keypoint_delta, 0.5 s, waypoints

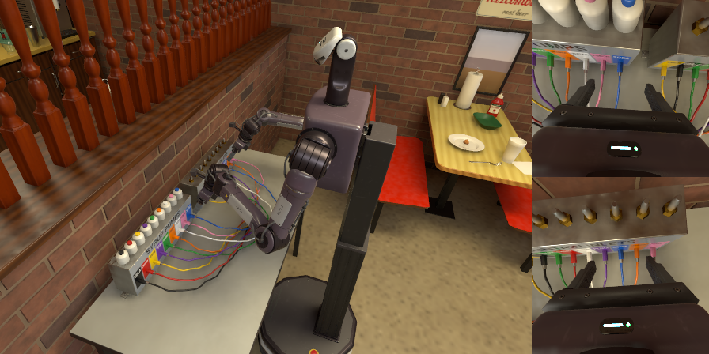R -128 942 1457, -47 87 16, 31 0 95, 91. L -232 950 1073, -41 90 14, 31 0 95, 91. Base. Camera 1878, 3 60 80, 100 -5 0

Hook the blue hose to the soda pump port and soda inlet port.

R562453481473484488483486523 L567464478506500516494499481 B500500500
